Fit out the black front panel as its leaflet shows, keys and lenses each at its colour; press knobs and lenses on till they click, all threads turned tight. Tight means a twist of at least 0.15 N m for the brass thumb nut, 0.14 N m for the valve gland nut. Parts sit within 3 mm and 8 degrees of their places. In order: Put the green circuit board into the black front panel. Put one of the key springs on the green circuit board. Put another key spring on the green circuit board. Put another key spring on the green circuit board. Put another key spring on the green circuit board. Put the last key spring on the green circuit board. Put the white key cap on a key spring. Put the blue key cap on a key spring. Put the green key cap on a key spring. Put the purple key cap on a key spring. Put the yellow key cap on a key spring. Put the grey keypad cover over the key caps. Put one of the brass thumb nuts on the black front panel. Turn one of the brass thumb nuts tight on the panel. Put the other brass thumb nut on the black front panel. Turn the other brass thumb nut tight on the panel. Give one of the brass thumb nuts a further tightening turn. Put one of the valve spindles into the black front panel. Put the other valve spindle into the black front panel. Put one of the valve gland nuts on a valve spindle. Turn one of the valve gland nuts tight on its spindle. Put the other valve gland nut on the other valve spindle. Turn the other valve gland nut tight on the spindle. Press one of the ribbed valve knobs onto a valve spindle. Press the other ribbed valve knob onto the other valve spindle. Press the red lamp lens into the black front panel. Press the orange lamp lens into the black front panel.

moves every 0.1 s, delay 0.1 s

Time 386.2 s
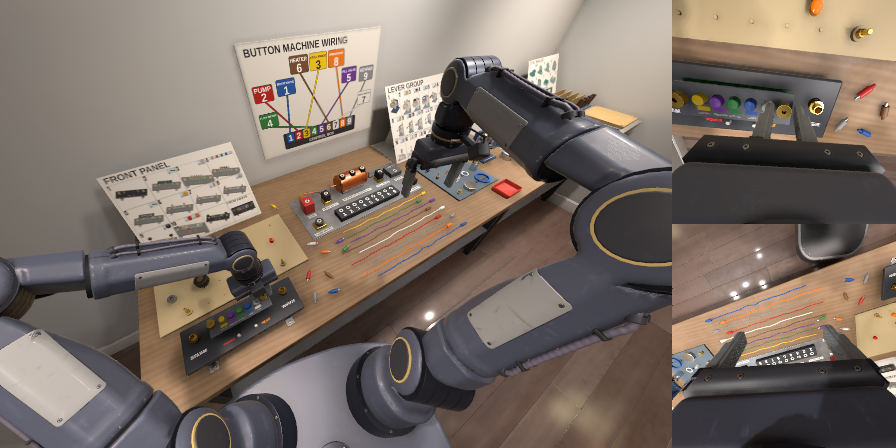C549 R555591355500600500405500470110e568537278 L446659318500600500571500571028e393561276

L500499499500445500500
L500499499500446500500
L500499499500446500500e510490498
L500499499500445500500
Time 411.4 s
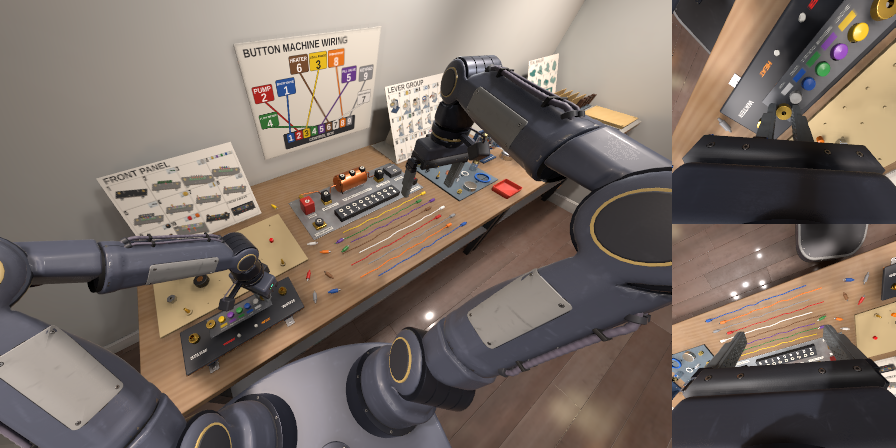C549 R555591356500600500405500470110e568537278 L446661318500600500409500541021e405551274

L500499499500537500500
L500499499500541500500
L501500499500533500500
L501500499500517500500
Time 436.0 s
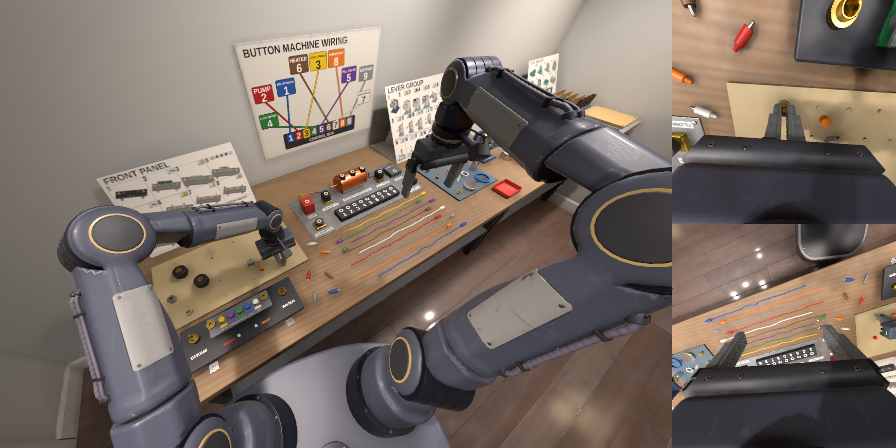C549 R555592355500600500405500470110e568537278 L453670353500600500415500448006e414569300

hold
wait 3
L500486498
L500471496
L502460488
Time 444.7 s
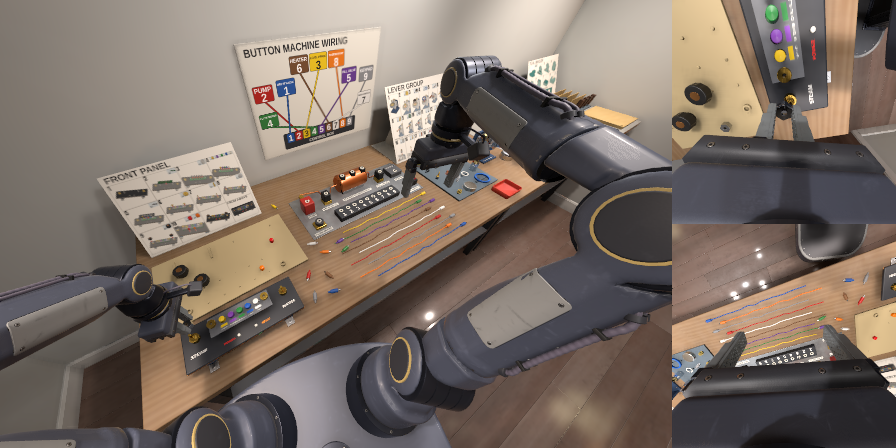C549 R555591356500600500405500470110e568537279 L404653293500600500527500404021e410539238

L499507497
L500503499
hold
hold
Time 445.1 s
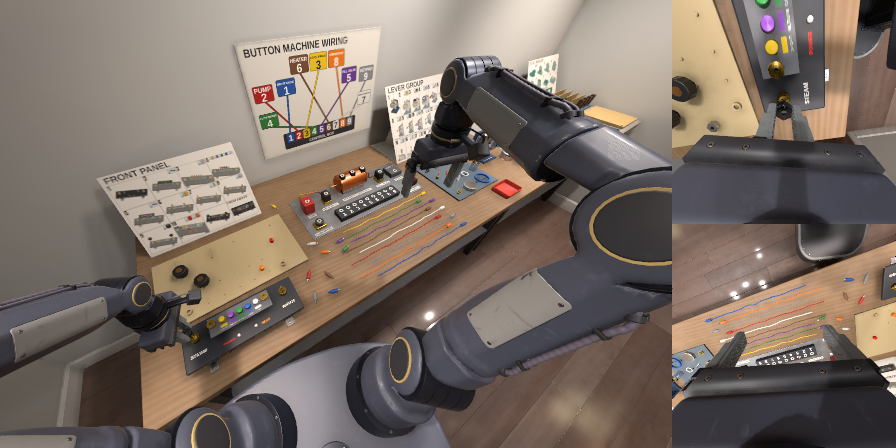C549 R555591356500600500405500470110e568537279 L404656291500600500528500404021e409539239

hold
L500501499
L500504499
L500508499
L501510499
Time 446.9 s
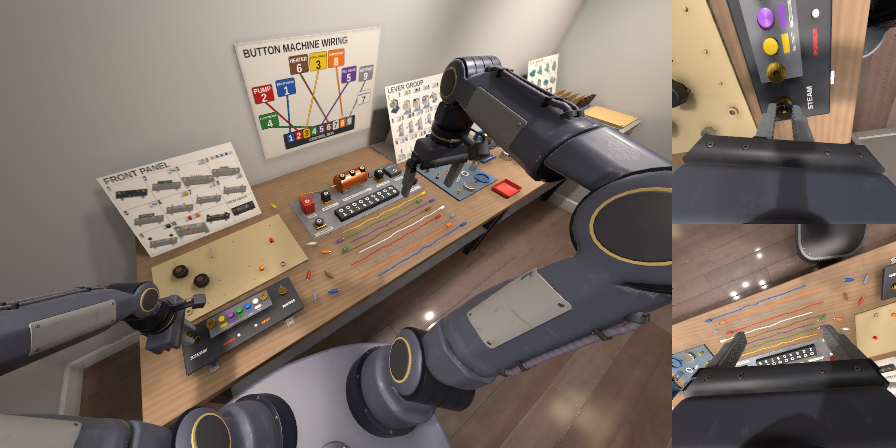C549 R555591356500600500405500470110e568537279 L403662291500600500528500404021e406541243

L501499502
L499499500
L499499497
L500500497
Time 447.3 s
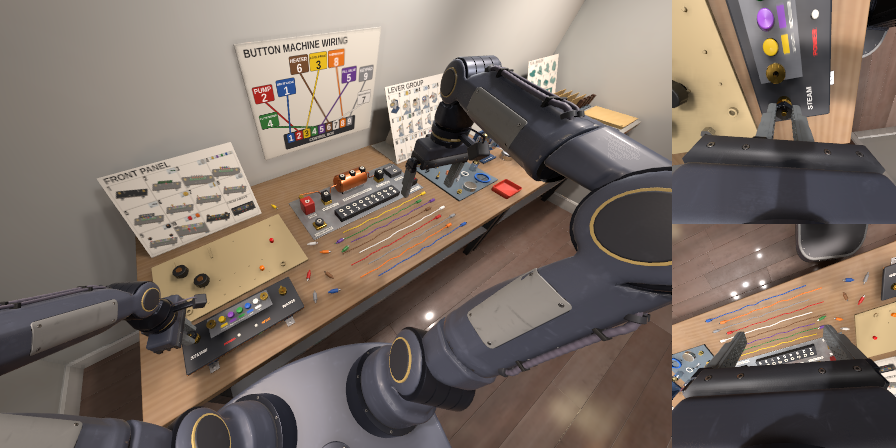C549 R555591356500600500405500470110e568537279 L403662292500600500528500404021e406541243

L501501499
L501501500
hold
hold
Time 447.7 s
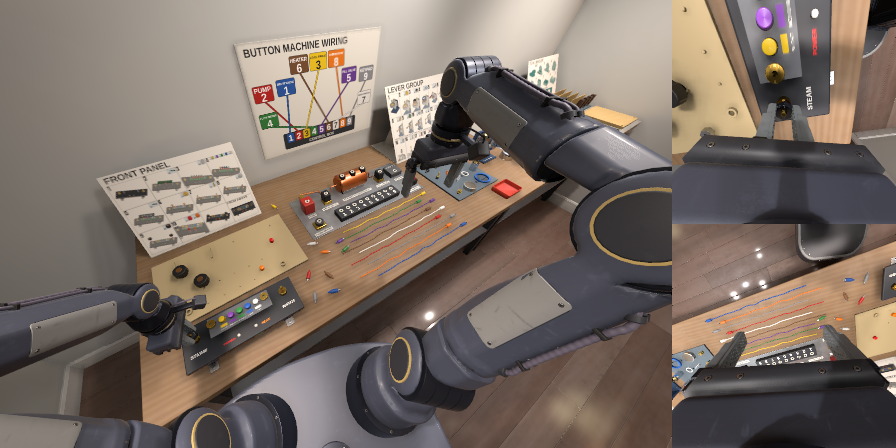C549 R555591356500600500405500470110e568537279 L404662291500600500528500404021e406541244

L500501499
L500503499500503500500
L500502499500522500500
L501500499500543500500
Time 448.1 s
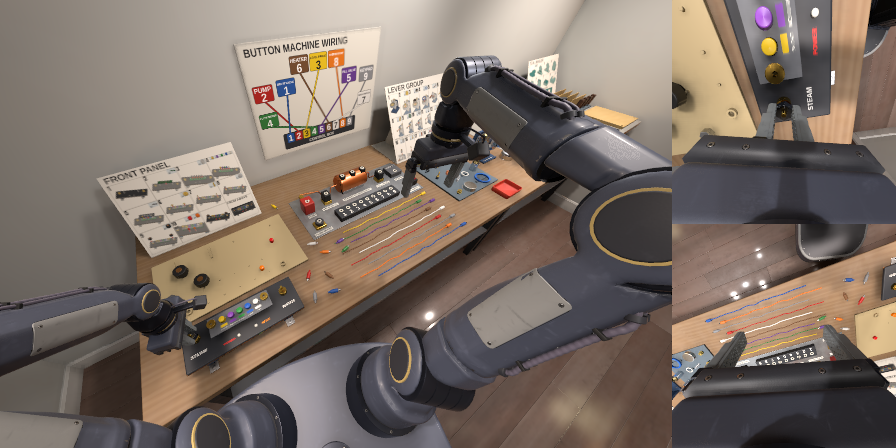C549 R555591356500600500405500470110e568537279 L403663291500600500523500403021e405541244

L501500499500553500500
L501500499500556500500
L501500499500555500500e493504496
L501500499500555500500
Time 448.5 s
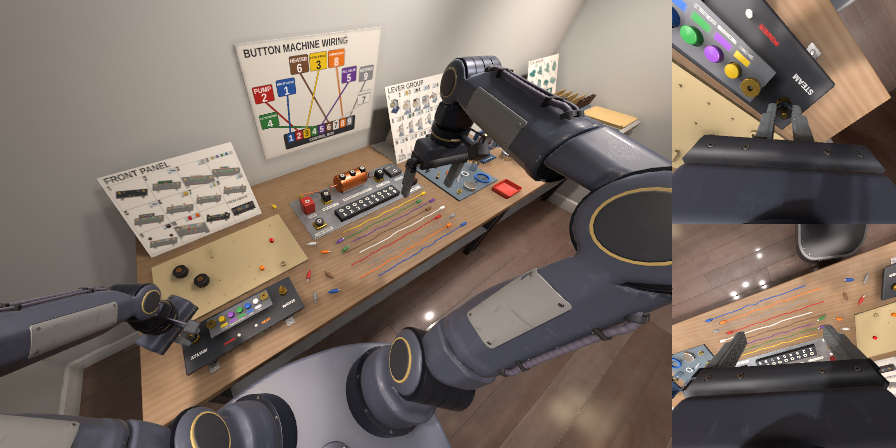C549 R555591356500600500405500470110e568537279 L404663292500600500447500415021e403543243

L501500499500555500500
L501500499500555500500
L501500499500556500500
L501500499500556500500
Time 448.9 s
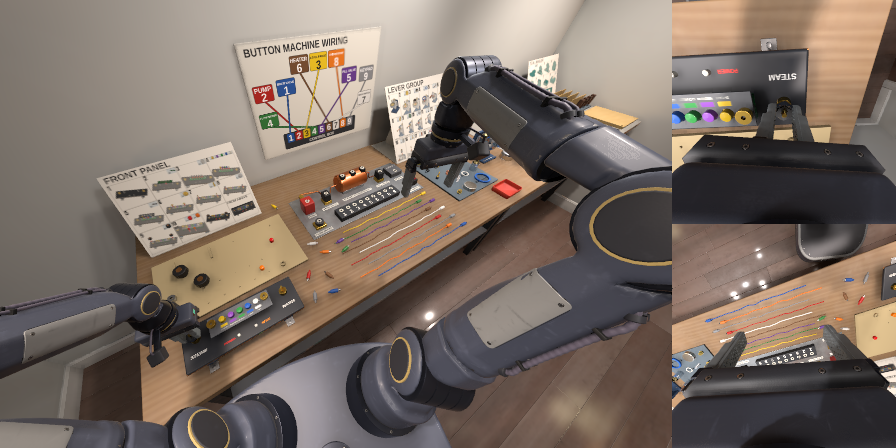C549 R555591356500600500405500470110e568537279 L404663291500600500402500480021e401543242

L501500499500555500500
L501500499500555500500
L501500499500556500500e492505496
L501500499500556500500
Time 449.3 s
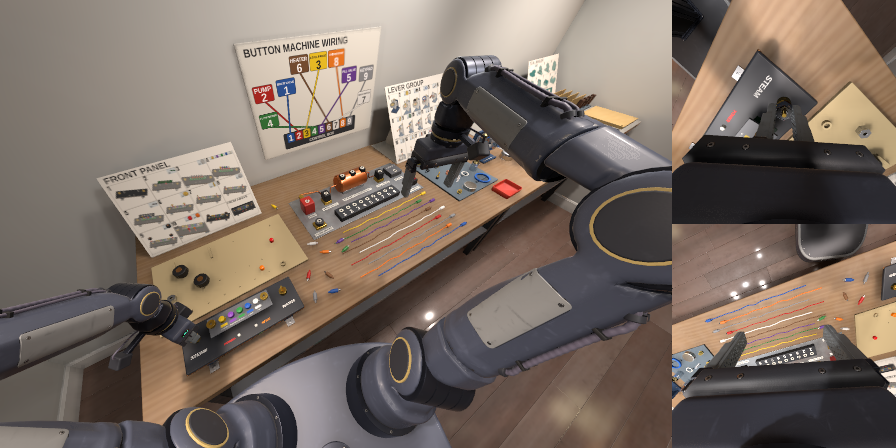C549 R555591356500600500405500470110e568537279 L404663291500600500419500558021e399545240

L501500499500554500500
L501500499500554500500
L501500499500554500500
L501500499500556500500
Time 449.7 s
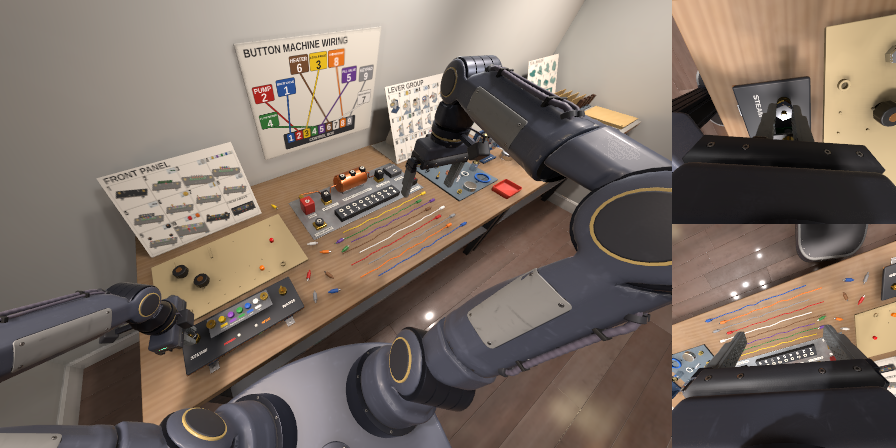C549 R555591356500600500405500470110e568537279 L404663291500600500487500599021e397546239

L501500499500556500500
L501500499500555500500e490507496
L501500499500555500500
L501500499500551500500
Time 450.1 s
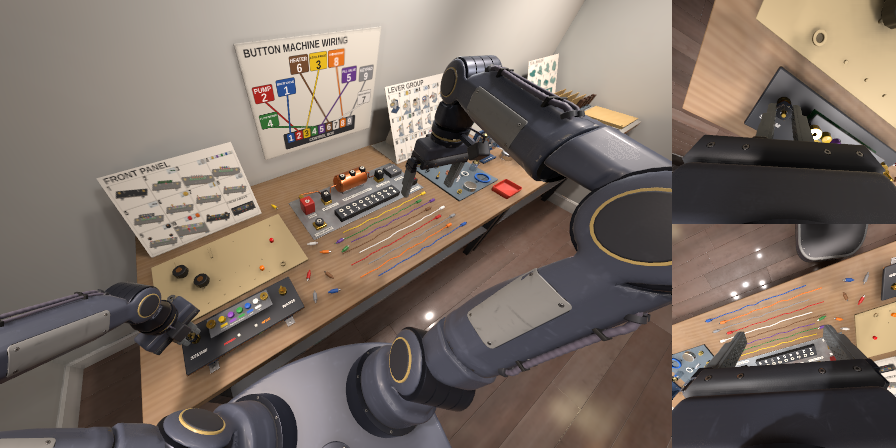C549 R555591356500600500405500470110e568537279 L404663291500600500564500577021e393549237

L501500499500532500500
L501500499500512500500
hold
hold
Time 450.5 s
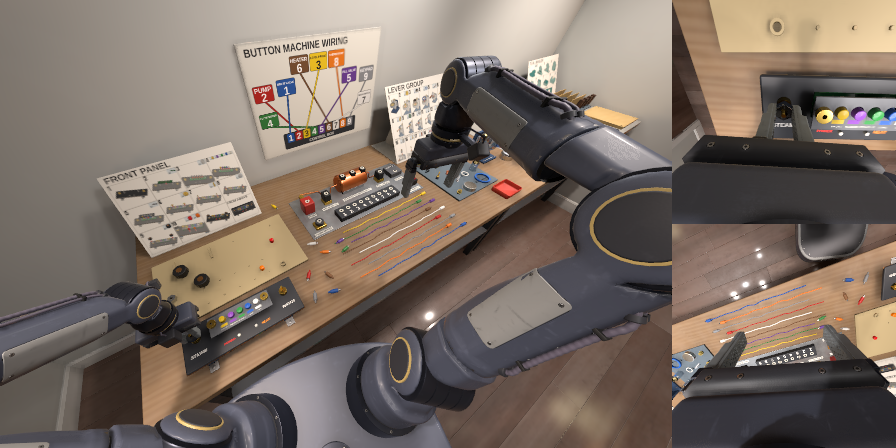C549 R555591356500600500405500470110e568537279 L404663292500600500589500546021e392549237

L501500499500499500512
hold
hold
hold
hold
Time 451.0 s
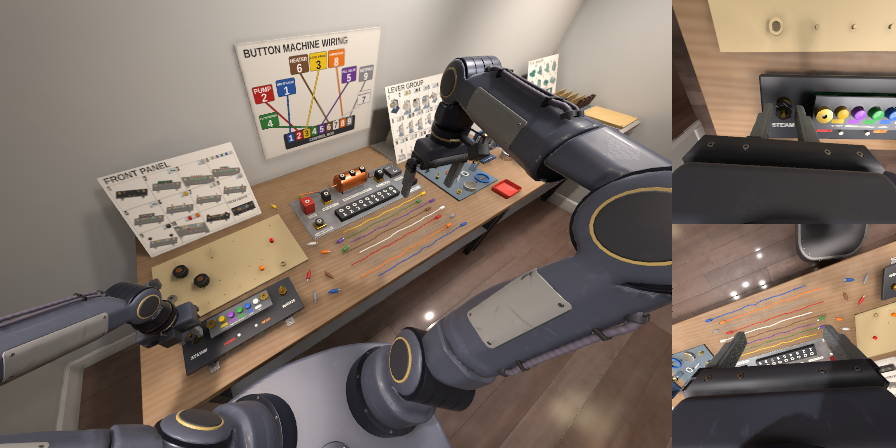C549 R555591356500600500405500470110e568537279 L404663292500600500589500546033e392550237

L499501499
L499502499500496500500
L500501499500478500500
L500500499500458500500
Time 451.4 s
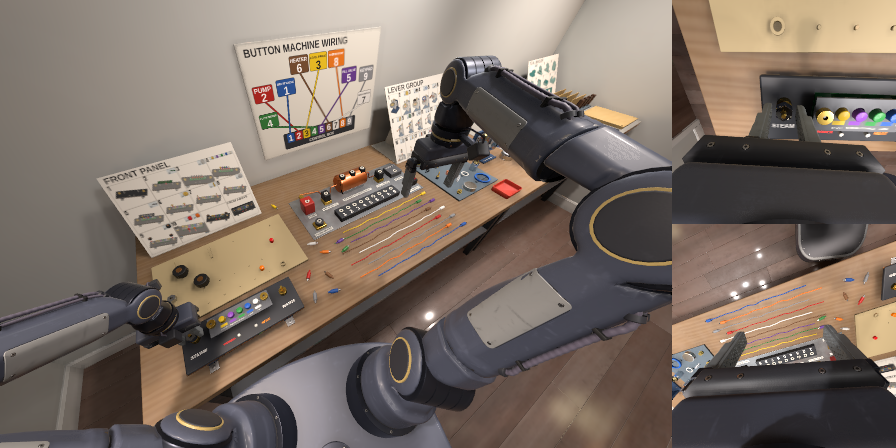C549 R555591356500600500405500470110e568537279 L403664291500600500585500552033e392550238

L501499499500448500500
L500499499500447500500
L500499499500446500500
L500499499500446501500
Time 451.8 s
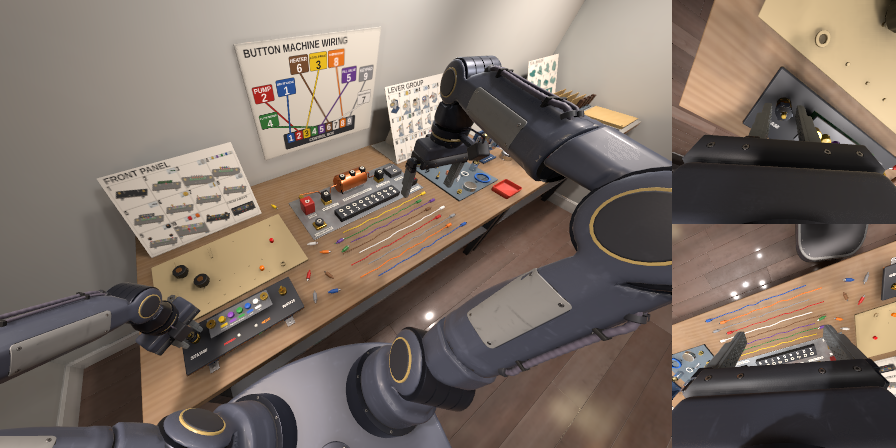C549 R555591356500600500405500470110e568537279 L403664291500600500526500597033e395547239

L501499500500446500500e504497502
L501500499500447500500
L500500499500447500500
L500499499500446500500
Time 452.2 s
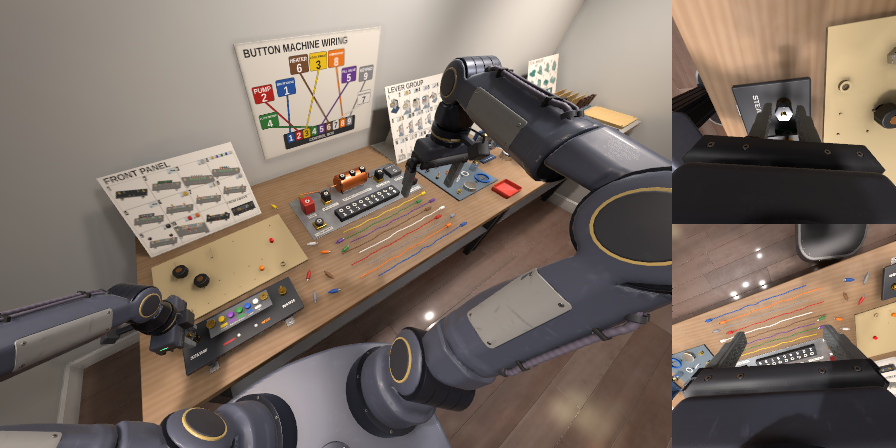C549 R555591356500600500405500470110e568537279 L403664291500600500448500586033e398546241

L500499499500446500500
L500500499500447500500
L500500499500446500500
L501499499500447500500
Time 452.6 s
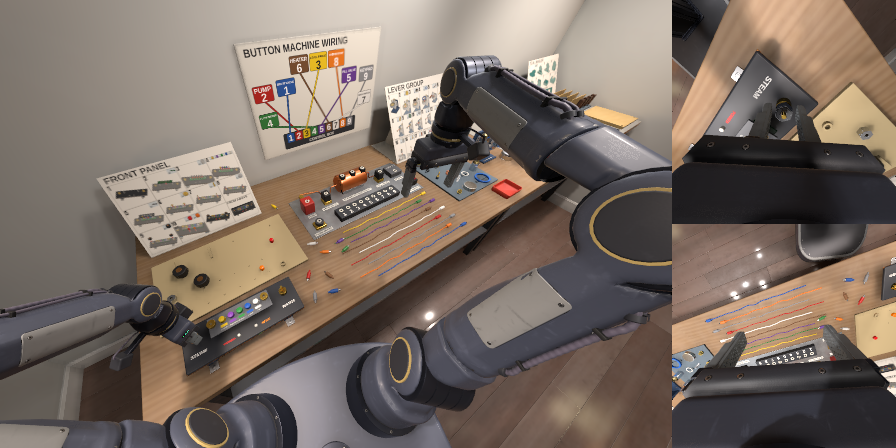C549 R555591356500600500405500470110e568537279 L403664291500600500402500521033e400544242

L501499499501446500500
L500500499500447500500
L500500499500446500500e502499502
L500499499500447500500
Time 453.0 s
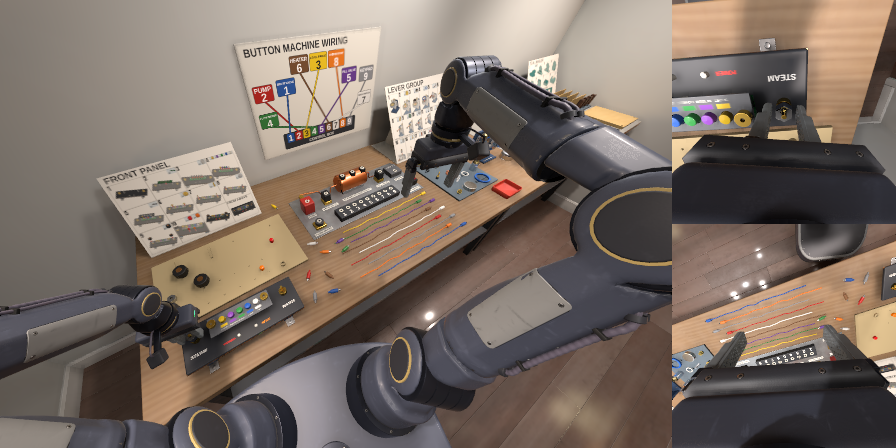C549 R555591356500600500405500470110e568537279 L403664292500600500417500444033e402543244

L500499499500447500500
L501499499500446500500
L501500499500446500500
L500500499501447500500
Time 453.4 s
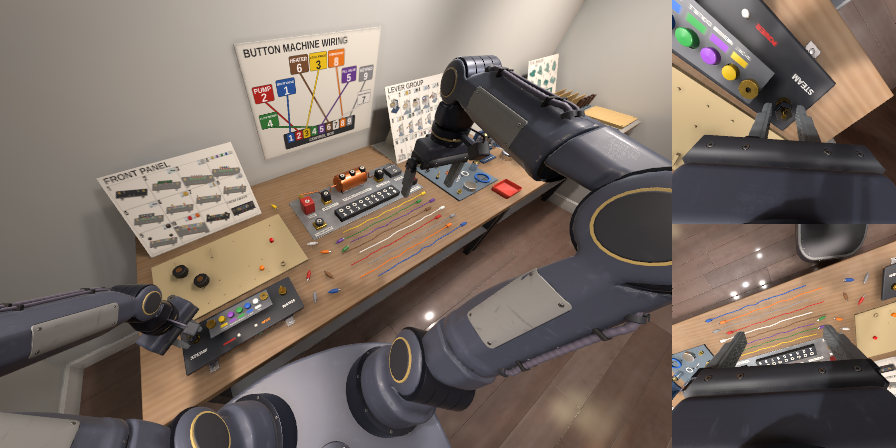C549 R555591356500600500405500470110e568537279 L403664291500600500482500402033e404542245

L500500499501446500500
L500499499500446500500
L500499499500446500500
L500499499500451500500
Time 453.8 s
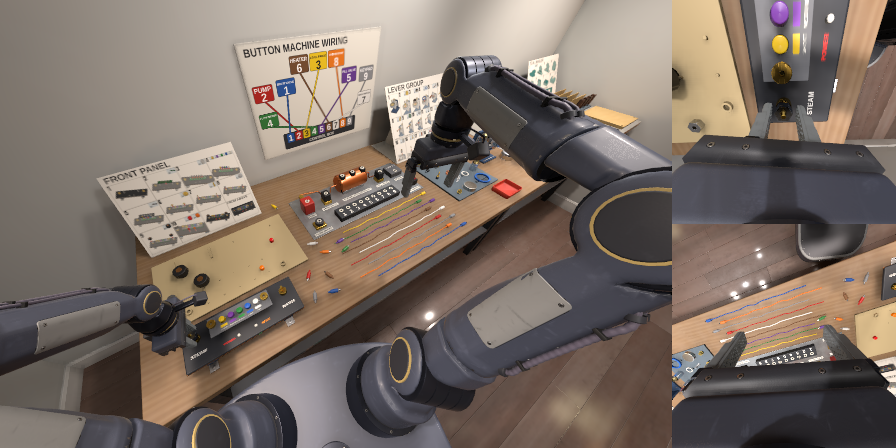C549 R555591356500600500405500470110e568537279 L403664291500600500559500419033e407541246

L501499499500469500500
L500500500501489500500
L500500499
L500500499500500500467
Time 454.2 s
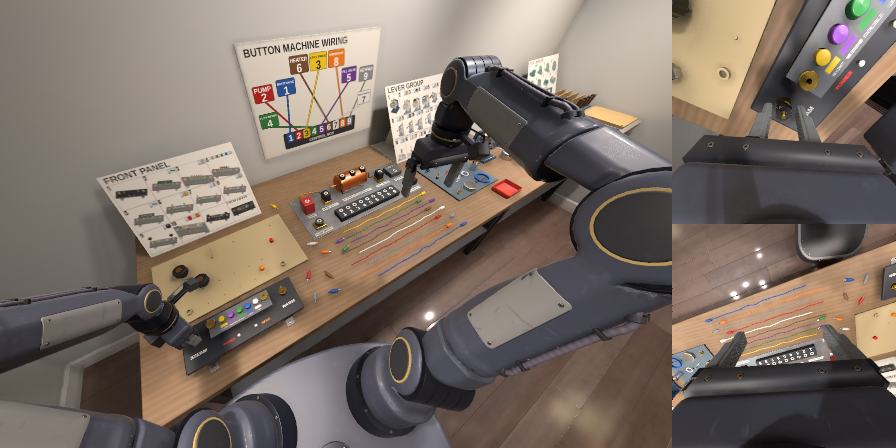C549 R555591356500600500405500470110e568537279 L403664292500600501585500447033e408541247

hold
hold
hold
hold
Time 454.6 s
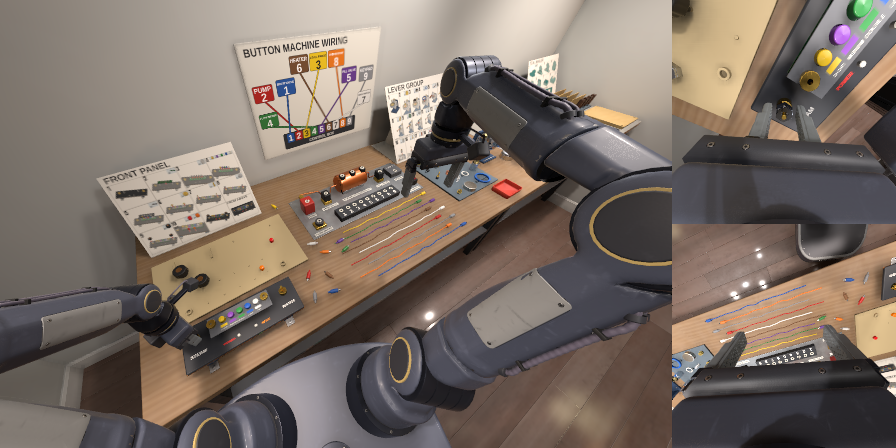C549 R555591356500600500405500470110e568537279 L403664292500600500585500447028e408541247

L500499499
L500499499500504500500
L500499499500523500500e495502497
L500499499500542500500
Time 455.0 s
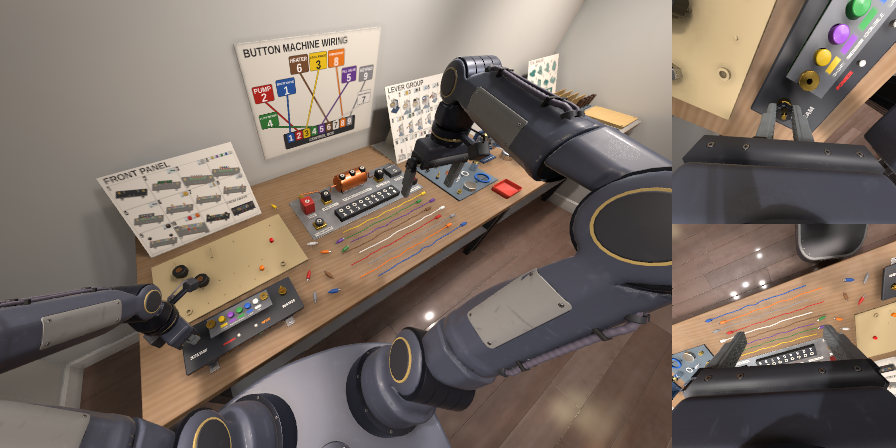C549 R555591356500600500405500470110e568537279 L403664291500600500581500441021e407541246

L500499499500551500500
L500499499500553500500
L500499499500554500500
L500499499500553500500
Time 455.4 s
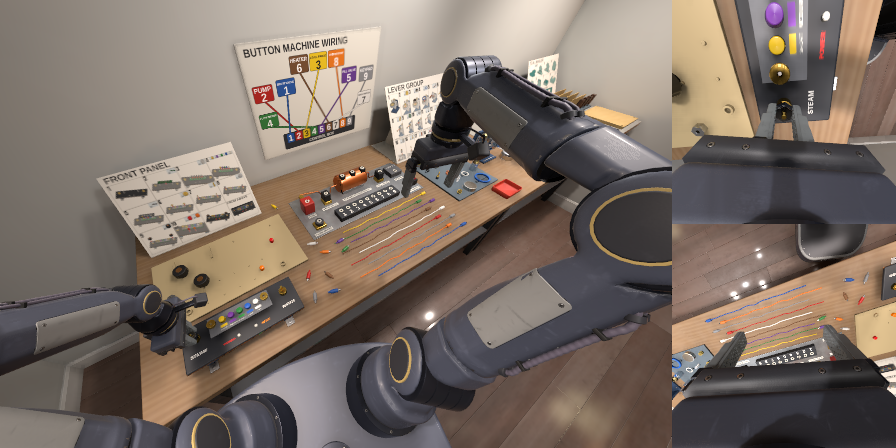C549 R555591356500600500405500470110e568537279 L404664291500600500518500402021e405542245

L500499499500554500500
L500499499500553501500
L500499499500554501500
L500499499500555500500e493503495
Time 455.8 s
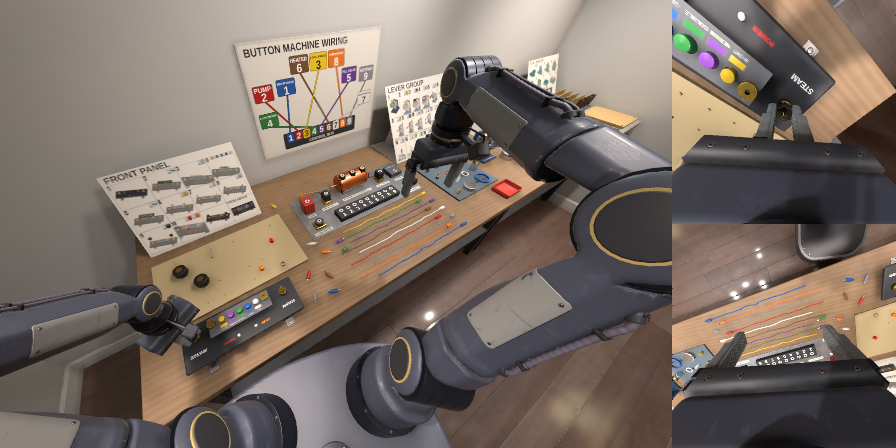C549 R555591356500600500405500470110e568537279 L404664291500600500442500419021e403543244

L500499499500554500500
L500499499500554500500
L500499499500553500500
L500499499500554500500
